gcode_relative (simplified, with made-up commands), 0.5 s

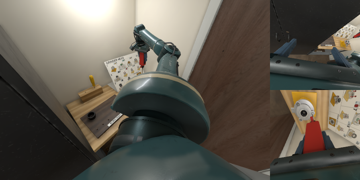R 212 -805 306, -11 -26 -96, 92 -38 0, 42. L 295 182 587, 54 -59 -60, -60 -77 21, 110. Base. Head -73 39. Camera 55 -82 576, 23 -74 -63, -95 -30 0

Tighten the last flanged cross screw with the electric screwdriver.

T1 G91 G1 X0.5 Y-0.2 Z-12.0 A0.0 B0.0 C0.0 S31.9
